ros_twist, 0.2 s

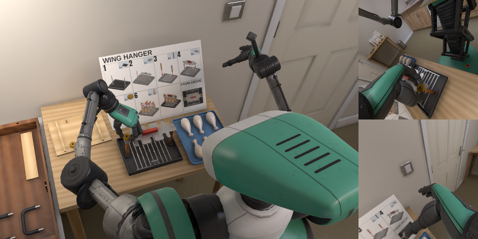R 596 -273 339, 66 40 -64, 51 -86 0, 96, tips 15 -12 123, 21 106 124, 4 106 125, -13 107 122, -28 104 102. L 520 154 131, 1 0 -100, 52 86 0, 22, tips 14 -26 124, 24 -63 125, 6 -64 124, -10 -43 56, -22 -42 51. Base. Camera -262 342 1166, 59 -29 -76, -36 -93 8

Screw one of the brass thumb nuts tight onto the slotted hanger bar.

right_twist: {linear: {x: 0.000, y: 0.000, z: 0.000}, angular: {x: 0.00, y: 0.00, z: 0.00}}
right_gripper: {position: 0.096}
right_thumb: {thumb_x: 0.000, thumb_y: 0.000, thumb_z: 0.000}
right_index: {index_x: 0.000, index_y: 0.000, index_z: 0.000}
right_middle: {middle_x: 0.000, middle_y: 0.000, middle_z: 0.000}
right_ring: {ring_x: 0.000, ring_y: 0.000, ring_z: 0.000}
right_little: {little_x: 0.000, little_y: 0.000, little_z: 0.000}
left_twist: {linear: {x: 0.002, y: 0.005, z: 0.002}, angular: {x: 0.02, y: 0.00, z: 2.07}}
left_gripper: {position: 0.025}
left_thumb: {thumb_x: 0.001, thumb_y: 0.006, thumb_z: 0.001}
left_index: {index_x: 0.001, index_y: -0.009, index_z: 0.001}
left_middle: {middle_x: 0.000, middle_y: -0.006, middle_z: 0.000}
left_ring: {ring_x: 0.000, ring_y: 0.000, ring_z: 0.000}
left_little: {little_x: 0.000, little_y: 0.000, little_z: 0.000}
cmd_vel: {linear: {x: 0.000, y: 0.000}, angular: {z: 0.00}}
